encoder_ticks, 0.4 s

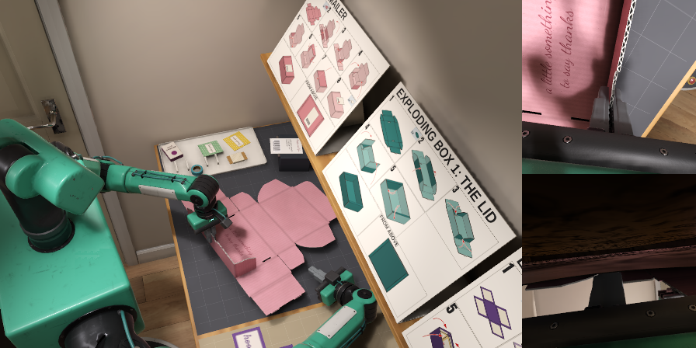R joints 45 12 -46 39 109 -77 73, 665 -33 20, -17 90 -39, -97 -22 -6, 0. L joints 16 37 -38 121 44 -101 -33, 425 190 64, 1 -12 -99, -99 -11 0, 2. Torso joints 732. Base. Camera 141 -590 1335, 32 56 -76, 89 -46 4
2566,2179,1520,2492,3291,1168,2876,0,2231,2466,1617,3427,2553,902,1669,2,732,0,0,2048

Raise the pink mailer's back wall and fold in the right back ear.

2563,2141,1488,2507,3292,1221,2902,0,2226,2469,1623,3427,2559,913,1665,0,732,0,0,2048
